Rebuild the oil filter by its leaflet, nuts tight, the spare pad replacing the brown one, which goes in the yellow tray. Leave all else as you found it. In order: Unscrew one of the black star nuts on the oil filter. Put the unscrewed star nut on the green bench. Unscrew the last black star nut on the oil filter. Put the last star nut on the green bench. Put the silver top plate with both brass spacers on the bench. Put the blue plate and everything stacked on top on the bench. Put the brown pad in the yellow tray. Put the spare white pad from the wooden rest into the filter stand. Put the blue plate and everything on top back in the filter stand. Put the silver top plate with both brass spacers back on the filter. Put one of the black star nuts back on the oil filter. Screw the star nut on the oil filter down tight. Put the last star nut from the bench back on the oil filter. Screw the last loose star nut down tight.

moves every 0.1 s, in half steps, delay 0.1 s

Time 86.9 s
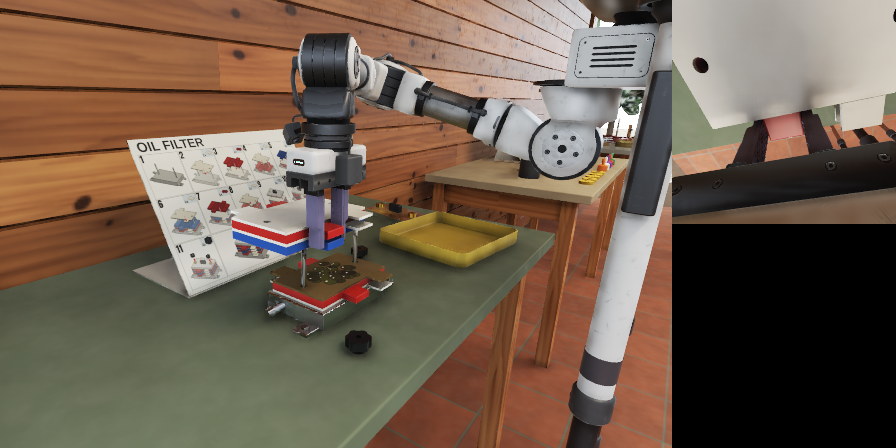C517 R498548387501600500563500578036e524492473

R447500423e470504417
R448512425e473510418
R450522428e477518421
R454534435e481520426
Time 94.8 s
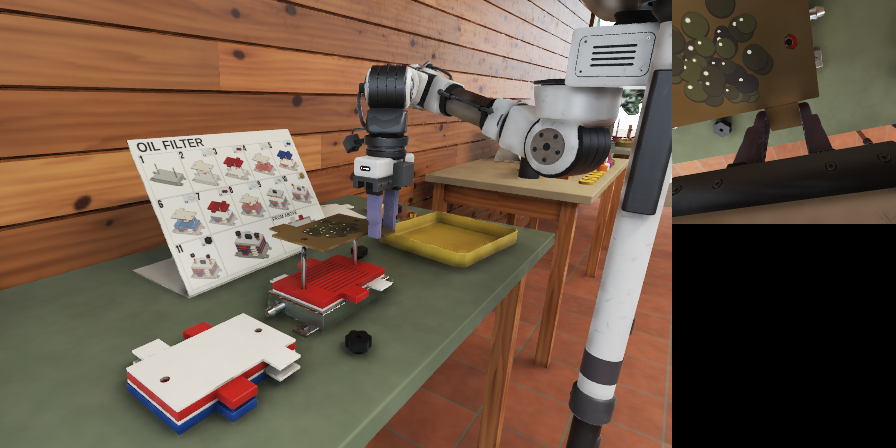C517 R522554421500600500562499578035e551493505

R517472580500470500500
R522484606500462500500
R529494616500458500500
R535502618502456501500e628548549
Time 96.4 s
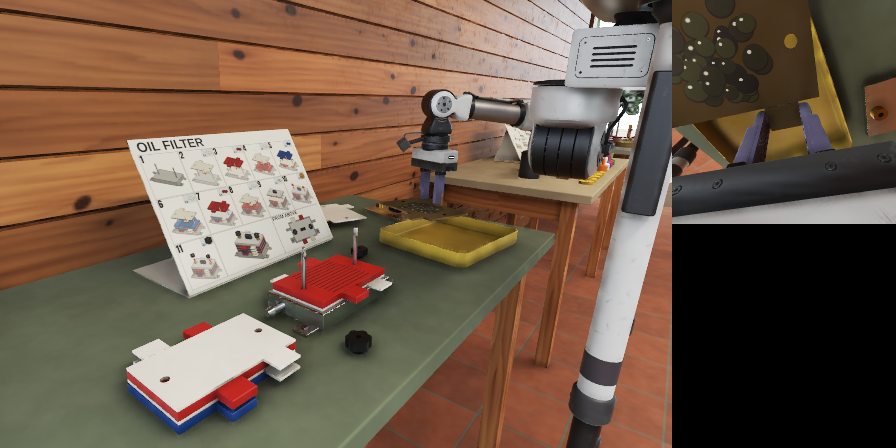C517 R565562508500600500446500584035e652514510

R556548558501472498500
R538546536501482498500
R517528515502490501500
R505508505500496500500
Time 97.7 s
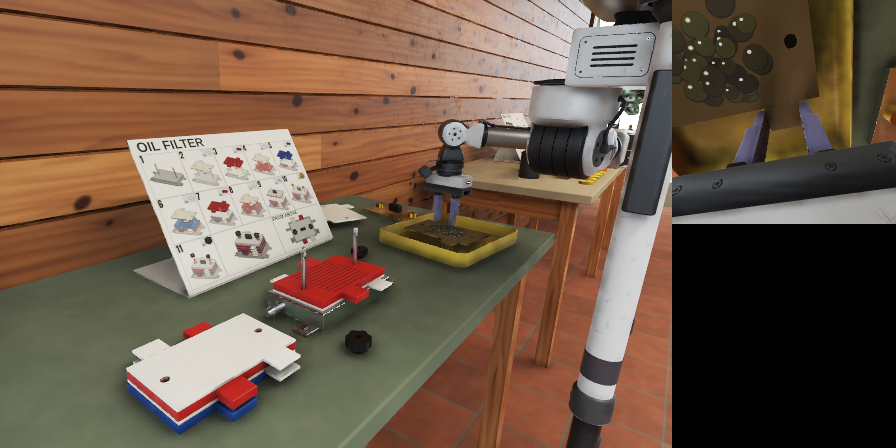C517 R576580518500600500431500572035e664526500

R500512500502500501515
hold
hold
hold
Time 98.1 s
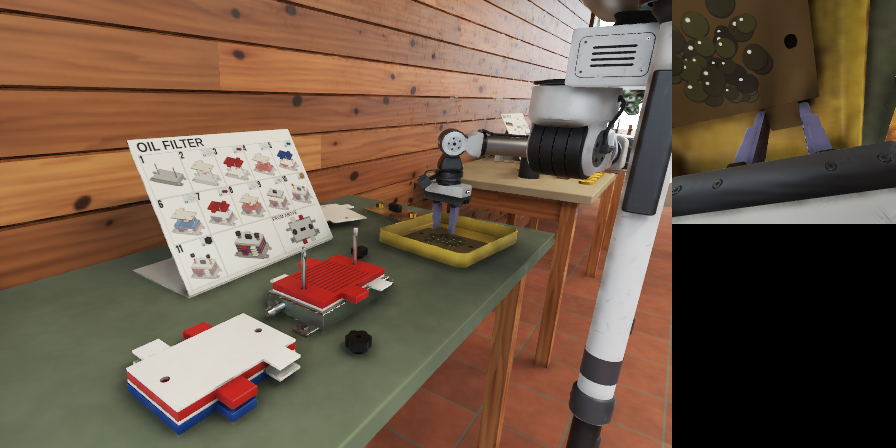C517 R576584518500600501431499572035e664528499

hold
hold
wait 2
R500472500
R500442500
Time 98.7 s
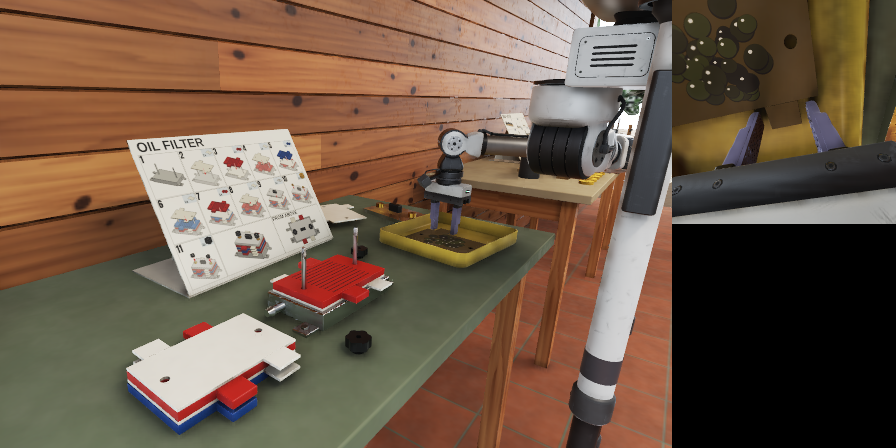C517 R576584518500600501431499572050e664528499

R492426506500504500500
R479426517500506500500e476454525
R454438537498508499500
R432454556500510500500
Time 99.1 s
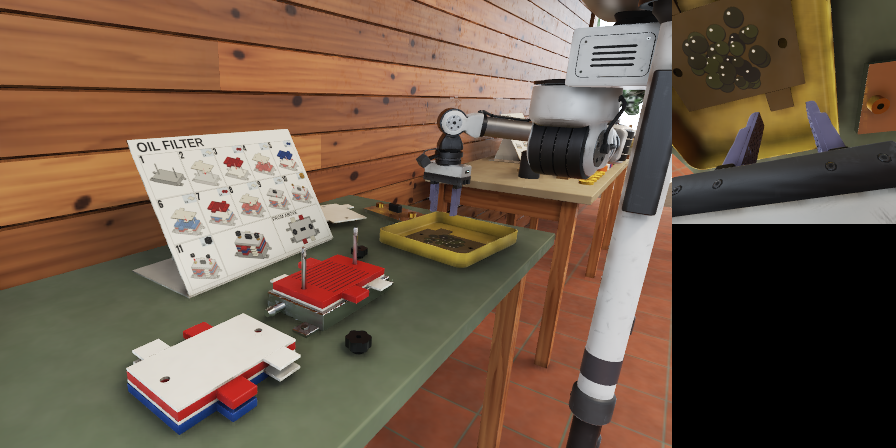C517 R574570520500600501433499574050e662521502

R416474568500510500500
R411490572500508500500e412484554
R410502574500508500500e407490549
R410508576502508501500e405494542
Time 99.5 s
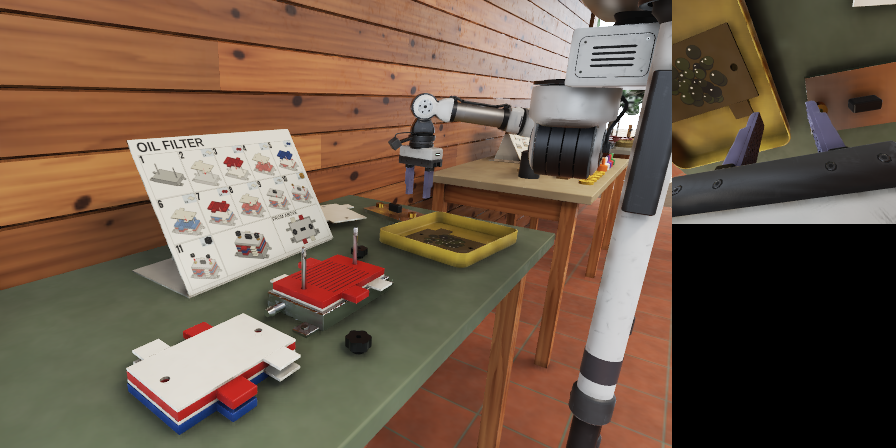C517 R558563534500600500438501578050e644516515

R408512576502508501500e405500535
R410518576502508501500e400504530
R410520576501506502500e402504522
R412524575501506502500e398504517
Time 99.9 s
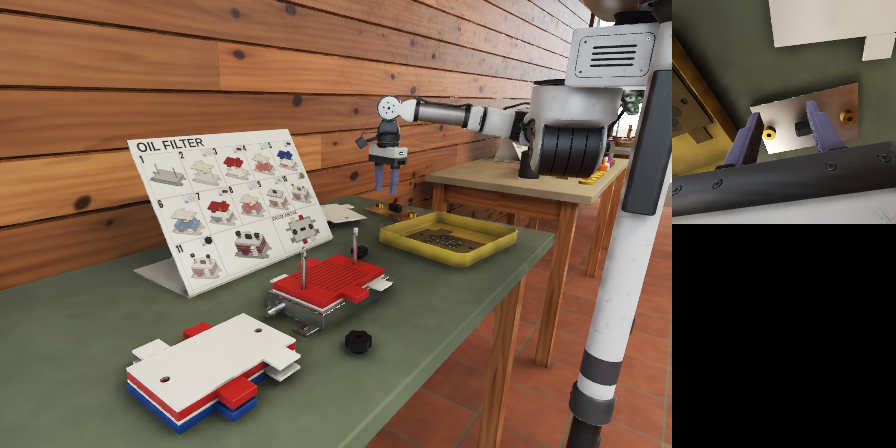C517 R538566550501600499443501582050e623515523

R413524573504508501500
R418524570504510501500
R434522558502512501500
R450518544502510501500
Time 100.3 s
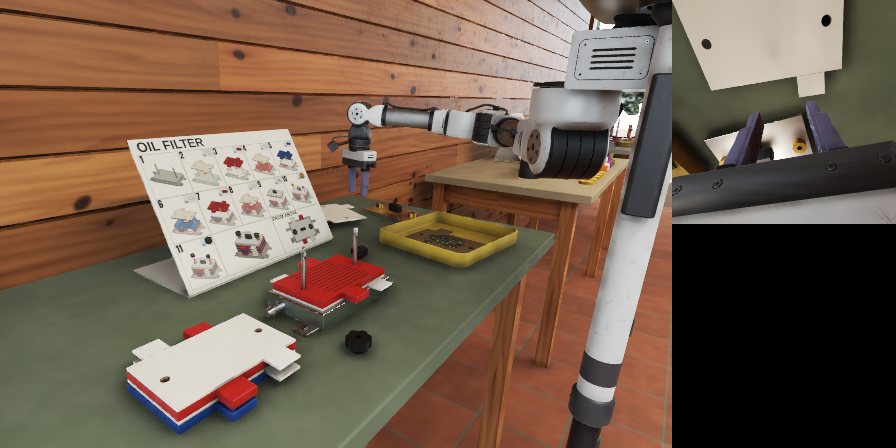C517 R519571565500600499448501585050e599517525

R475512524504506501500
R493506509
hold
R501500502500500500500
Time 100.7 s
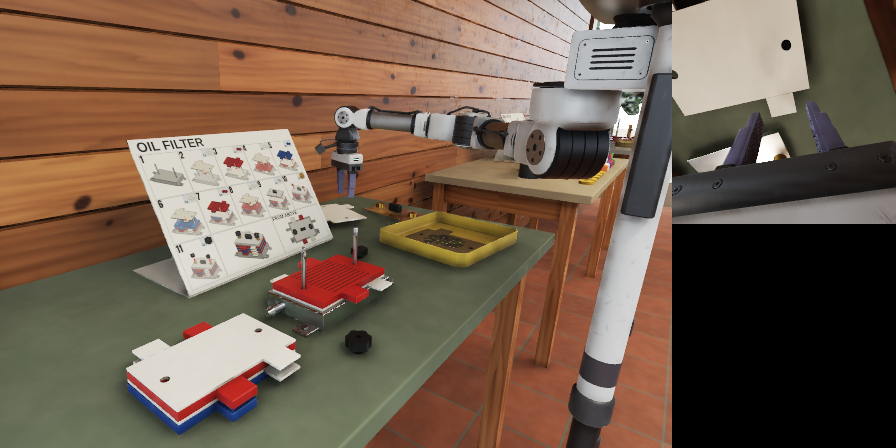C517 R513573571500600500452500588050e590518524

hold
R500500500
R501504498
R503520497e508502500
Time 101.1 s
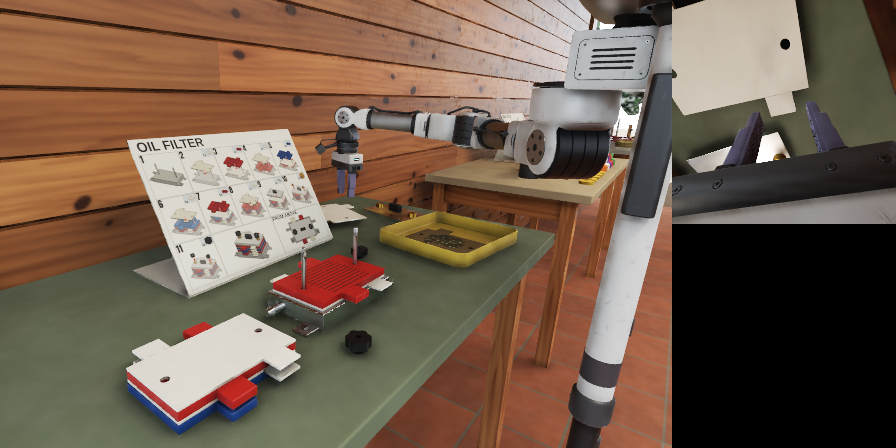C517 R513573571500600500452500588050e590518524

R505536497500502500500
R507540498
R505538497
R502524499
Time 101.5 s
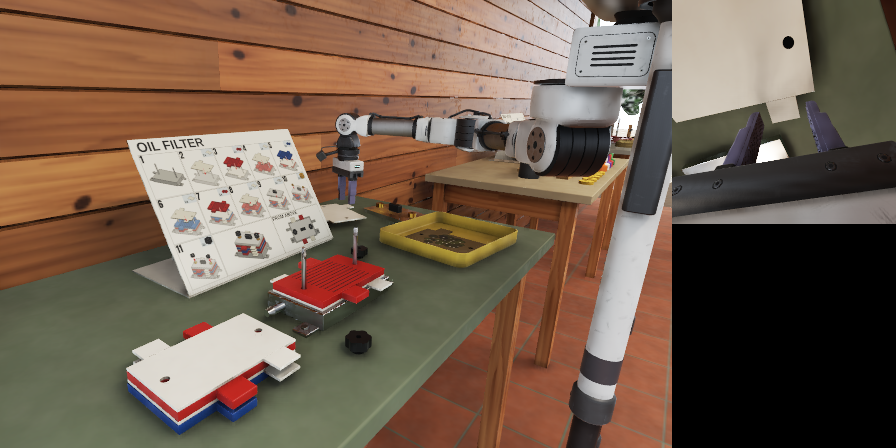C517 R514579570500600500453500588050e591521524

R500510500
hold
hold
R500500500500500500475
hold
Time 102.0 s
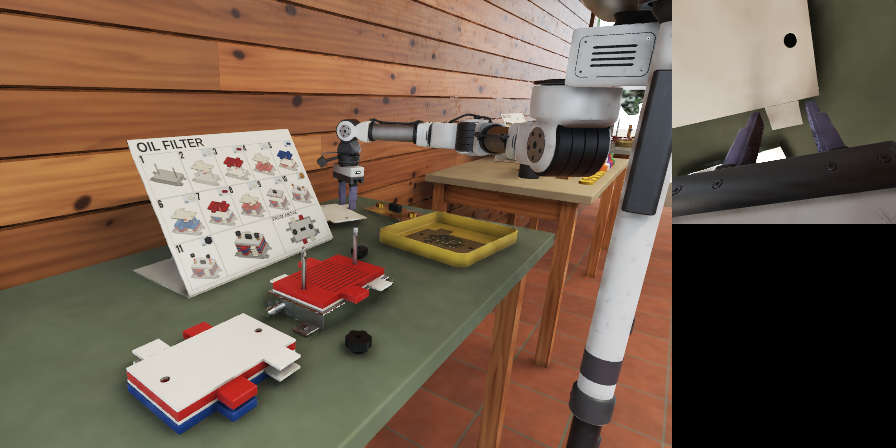C517 R514583570500600500453500588050e591522524

hold
hold
hold
hold
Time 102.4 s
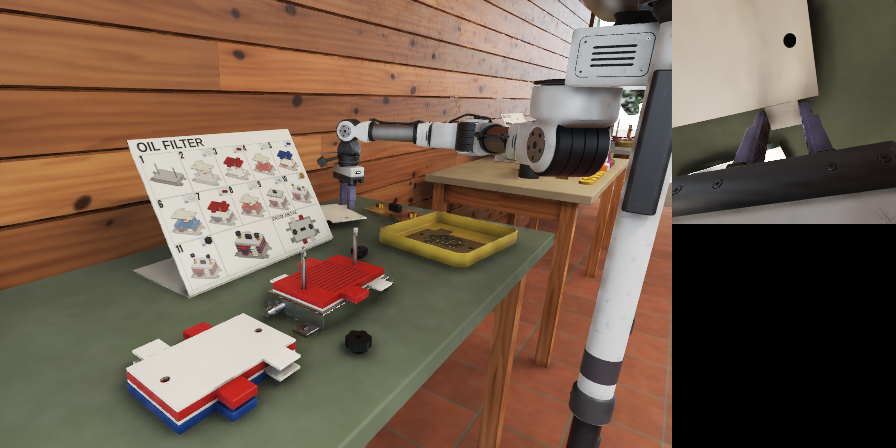C517 R514583570500600500453500588035e592522524

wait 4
R500498500
R500488500
R500474500
R500462500
R498456499
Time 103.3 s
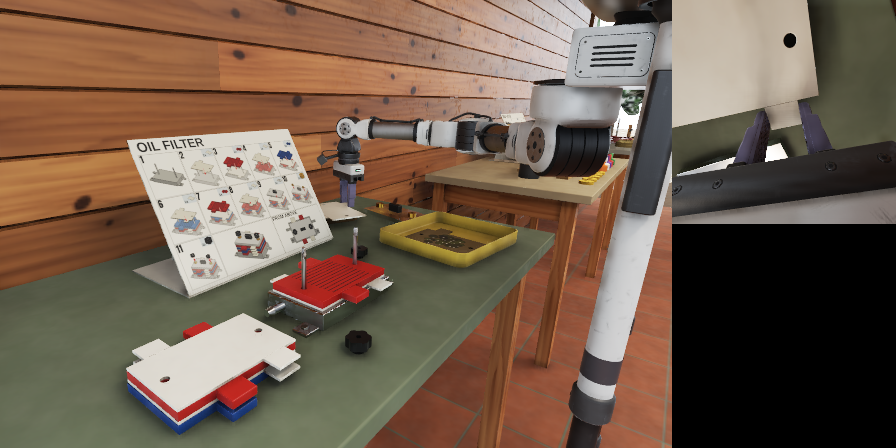C517 R514580570500600500453500588035e592521525

R501470498
R500490500
hold
hold
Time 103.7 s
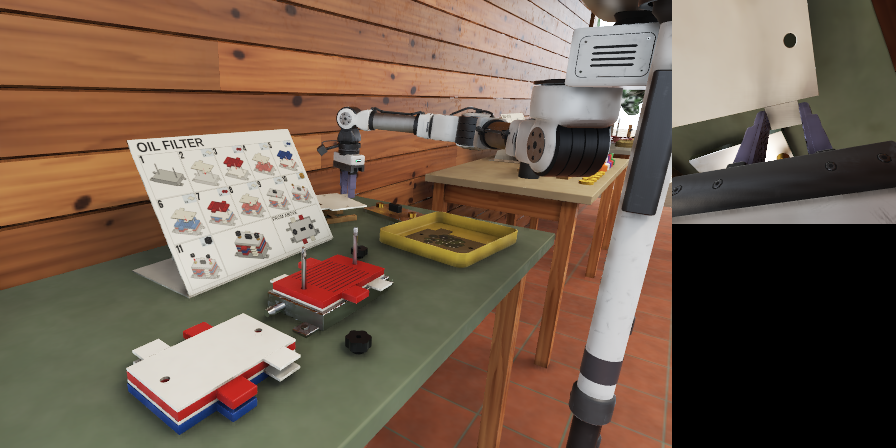C517 R514574570500600500453500588035e592519525

R509472484
R521446464e536468504
R536434439e559464504
R547440416e579472500
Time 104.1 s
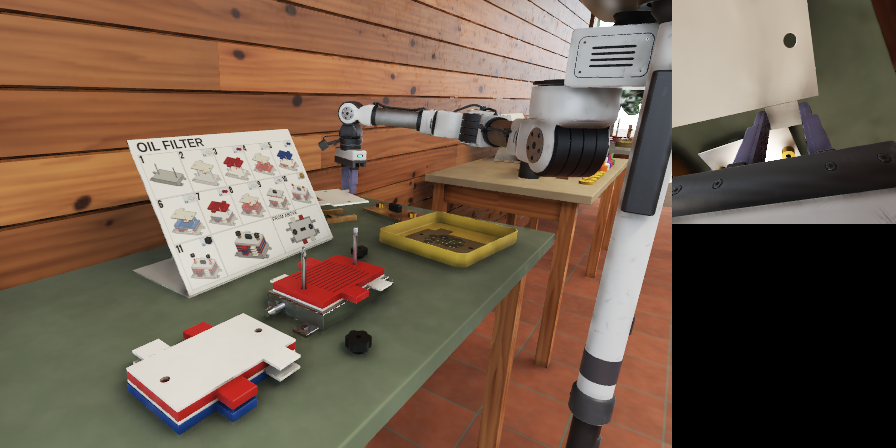C517 R516568567500600501453499588035e596516525

R549448400e578476497
R549456393e573482494
R546460388e565486491
R543466385e555490491
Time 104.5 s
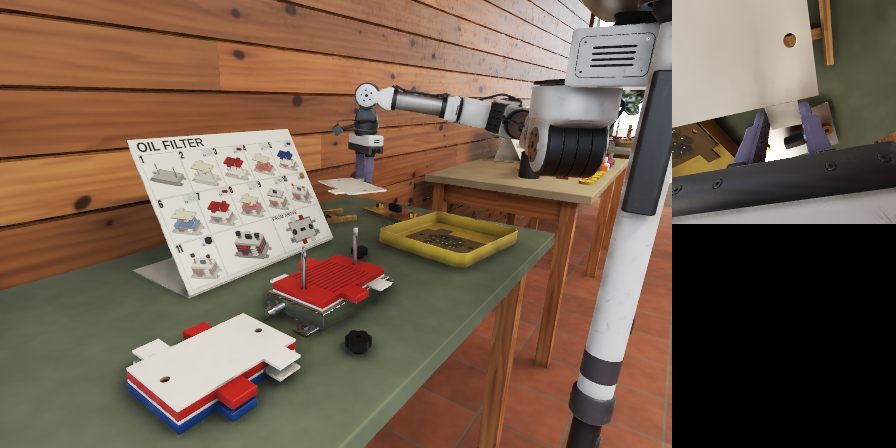C517 R526556547499600501453498588035e612510524

R539468384e544484490
R534470381e537454486
R528474379e527446485
R524478378497502497500e513458489
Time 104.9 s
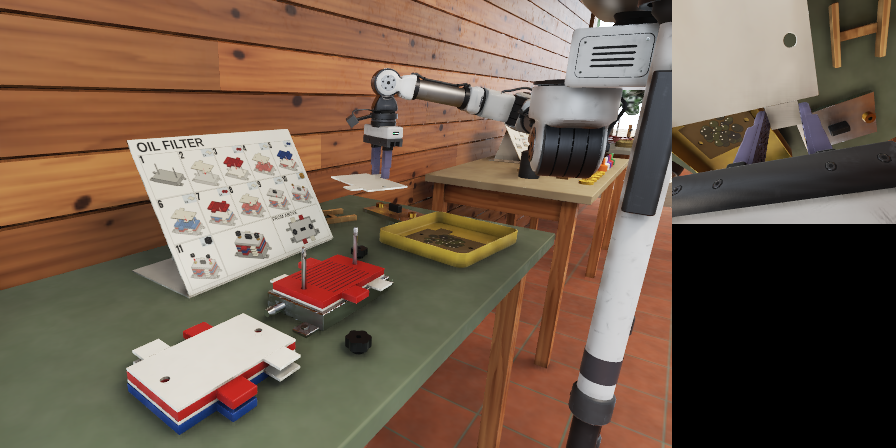C517 R534549522499600502453498588035e623505522

R518480378496506499500e500472494
R511482380496510499500e488470497
R505484381498516499500
R500486382498522499500
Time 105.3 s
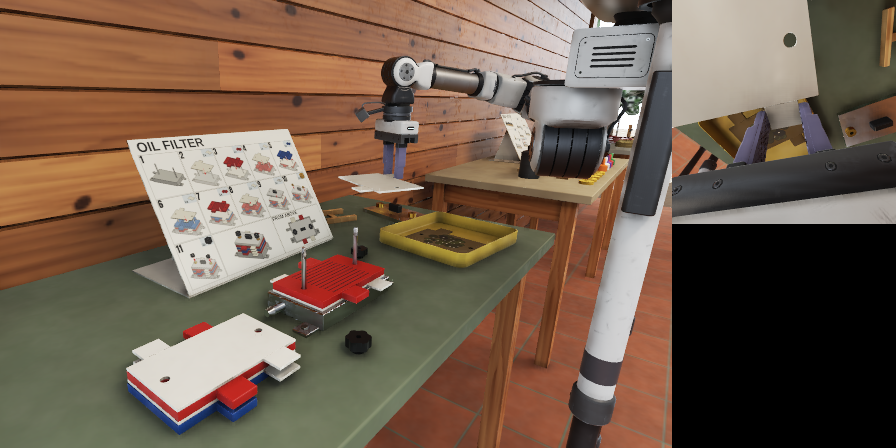C517 R538544496500600501457499590035e624496520

R496488381498530499500e443470503
R490490381498536501500e430464499
R482492379498542501500e412458494
R479496378498548499500e387478497
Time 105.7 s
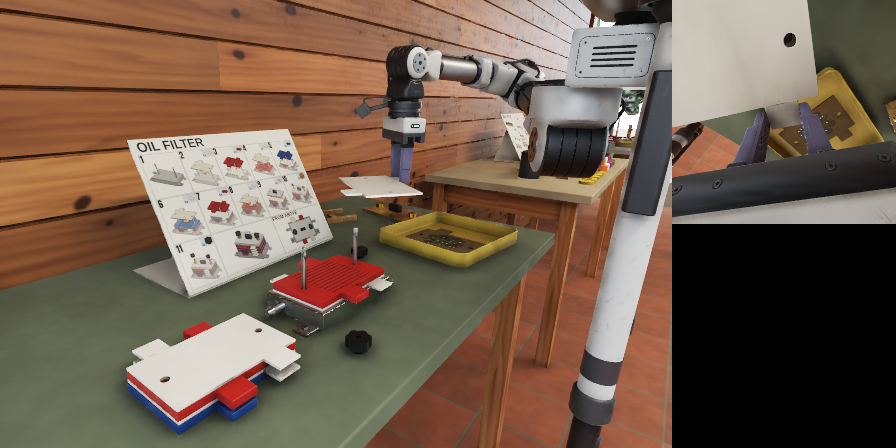C517 R537541471500600501477499597035e612488520

R473500376498554499500e364500497
R468504377498558501500e353506483
R463510379498564501500e346516471
R460518383498566501500e353508454
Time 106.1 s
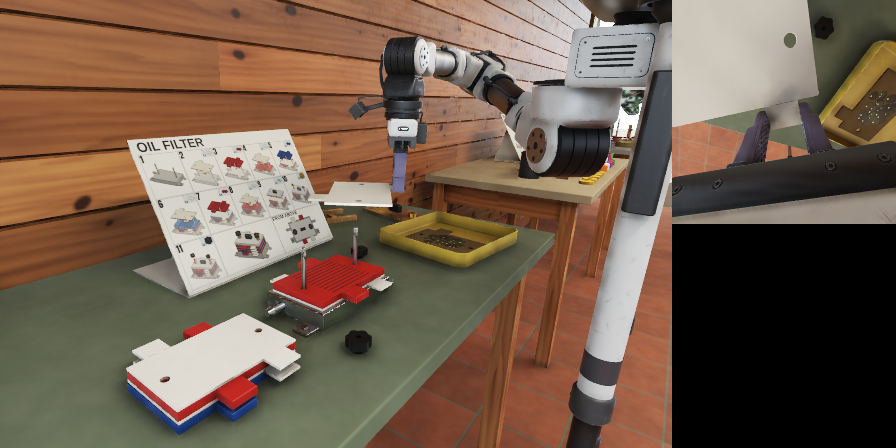C517 R531541445500600501515499599035e584485517

R461532395498560501500e370512446
R464544413498552501500e398510448
R476550445498534501500
R488546476498516501500
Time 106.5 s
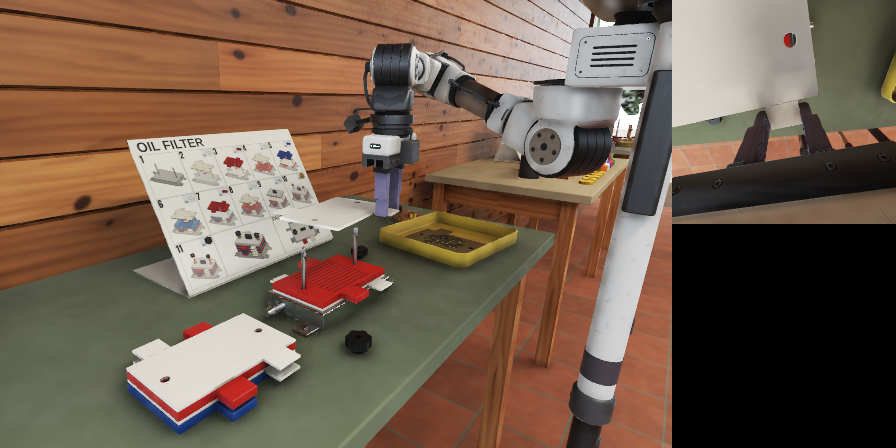C517 R523548423500600501556499583035e556487507

R496534493498506501500
R499520498
R501512498
R498510499
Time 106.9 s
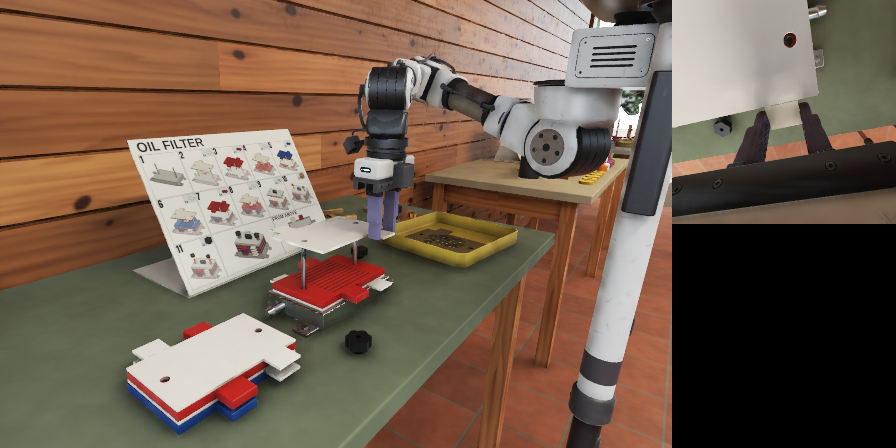C517 R522555420500600500562500578035e552489505

R498510499
R500510500
hold
R500502500
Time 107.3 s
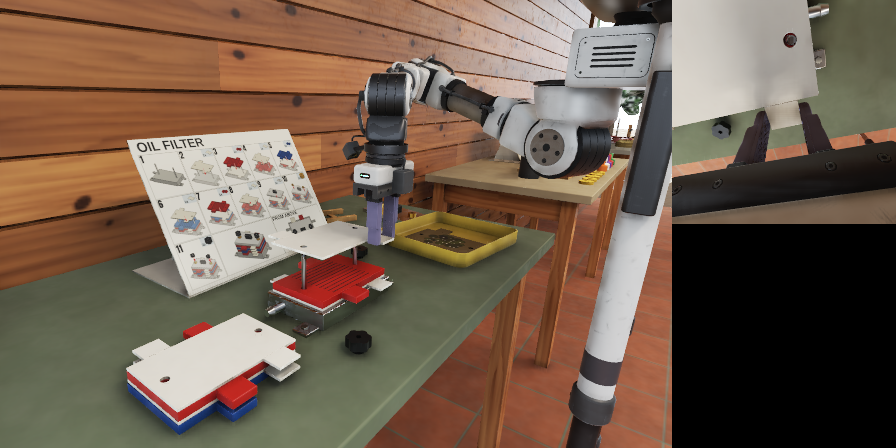C517 R522558420500600500562500578035e552490505

hold
hold
R500514500
R499528502
R499544502
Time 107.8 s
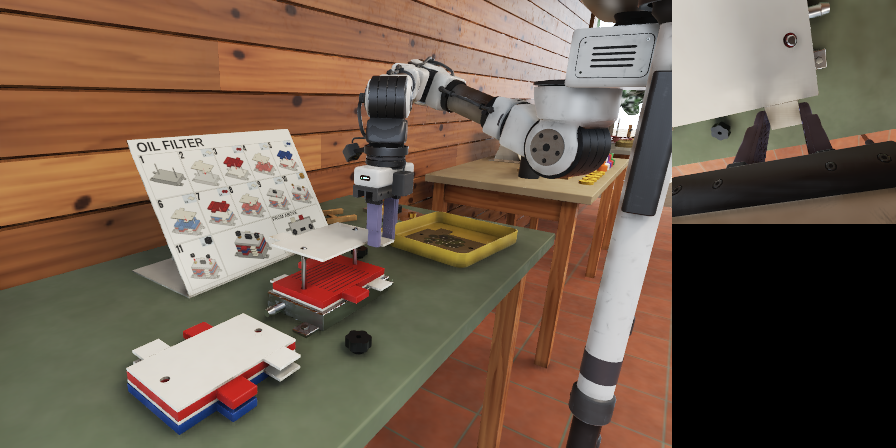C517 R522559420500600500562500578035e551491505

R500554500
R500558500e487518494
R500552500e488518497
R500532500
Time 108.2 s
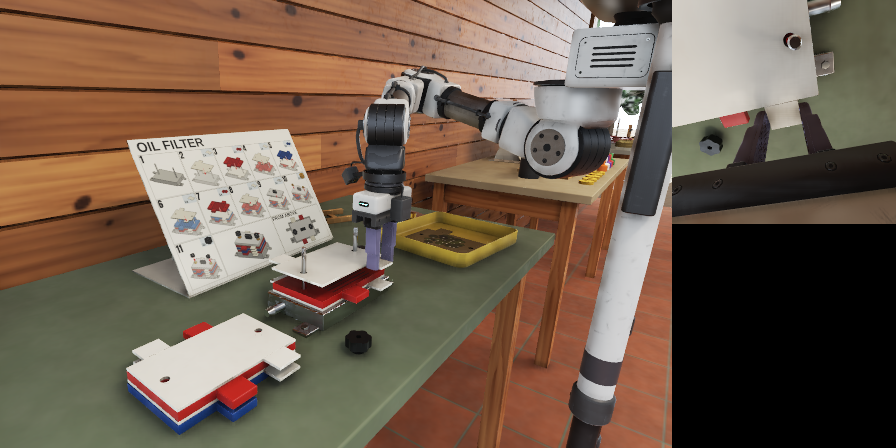C517 R522570420500600500562500578035e549495505

R500512500500500500515
R500502500
hold
hold
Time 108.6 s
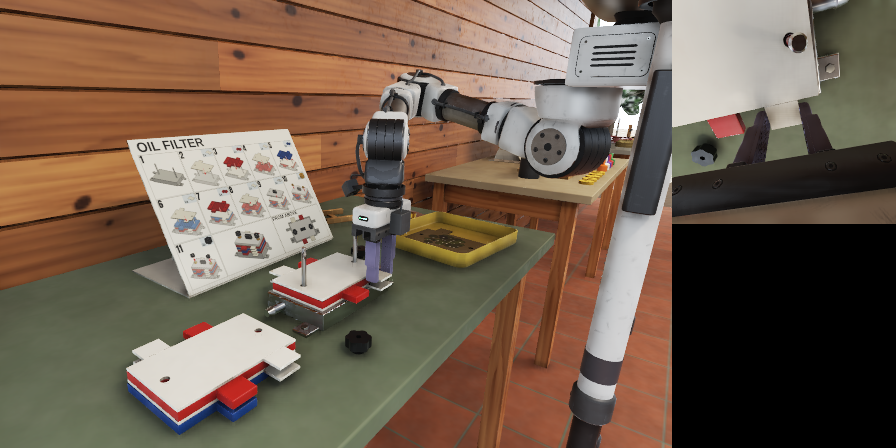C517 R522574420500600500562500578035e548497504

hold
hold
hold
hold
R497470497
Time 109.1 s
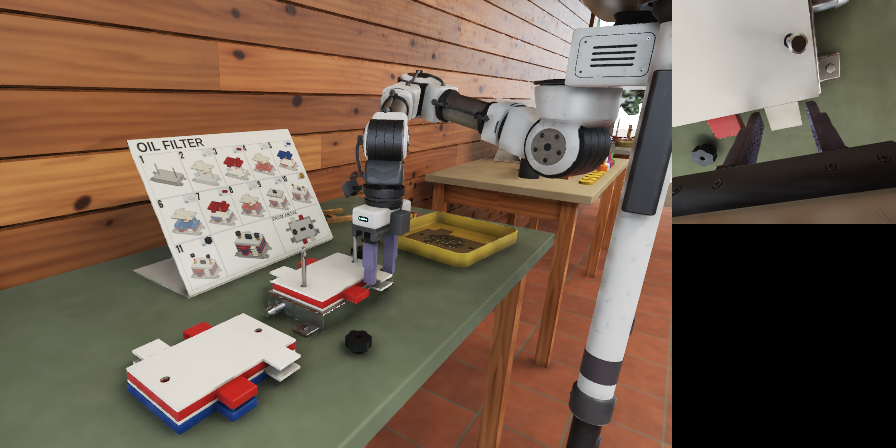C517 R522574420500600500562500578050e548497504

R491440487
R477436464
R459448439e449472444
R440468417e429480422
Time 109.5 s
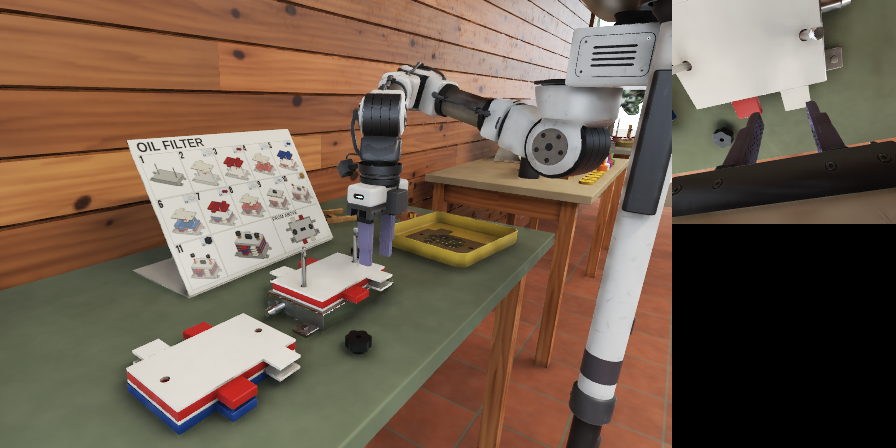C517 R518563415500600500562500578050e546494502

R432486404e420494409
R431502399e421506403
R429510399e430512401
R429518399e439520402
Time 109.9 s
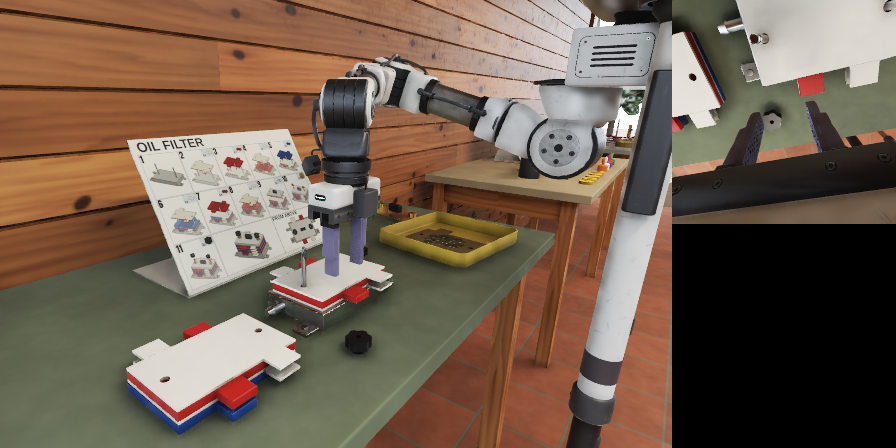C517 R504561395501600500562499578050e530492483

R428522401e446524397
R430526401e454528398
R430528401e462528393
R432530404
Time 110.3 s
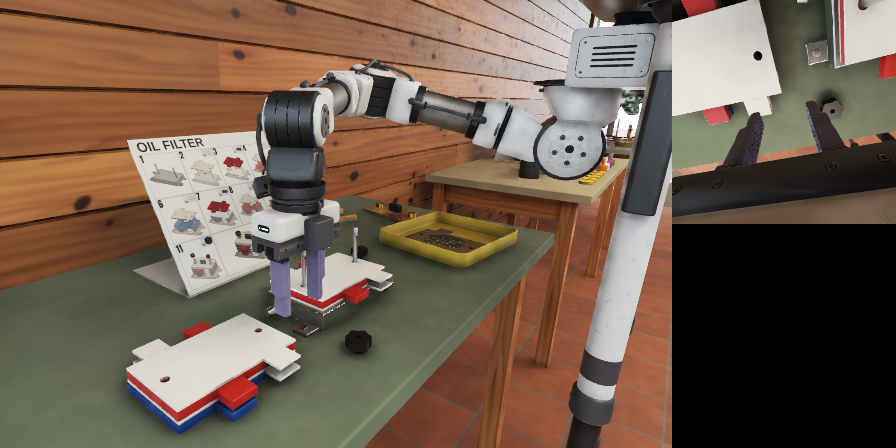C517 R489566373501600501562499578050e518496460

R434530409499500504500
R445528424
R459522445e494520434
R477514471
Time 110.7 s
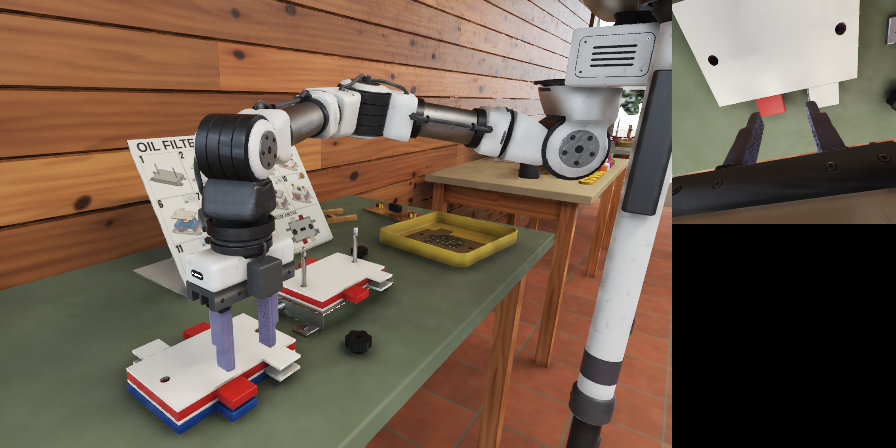C517 R476572355501600501562499578050e513504438

hold
hold
hold
hold
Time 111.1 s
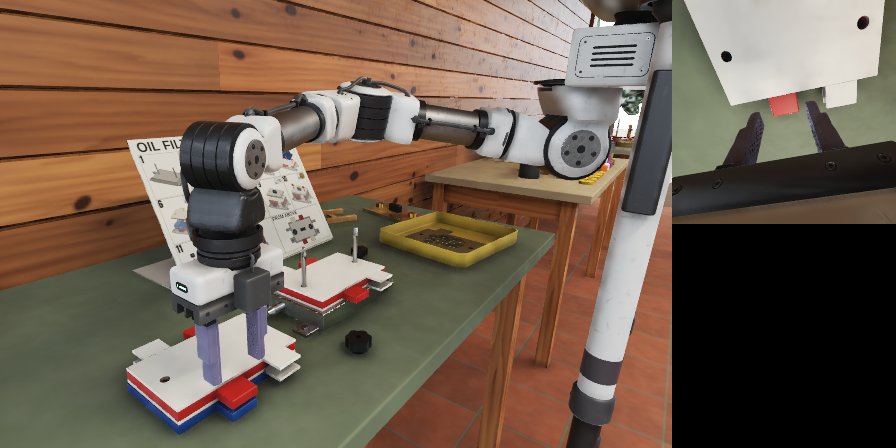C517 R474573353500600500562500578050e512505434

hold
R500524500498502499500
R498548499
R498556499
R500550500e499520498
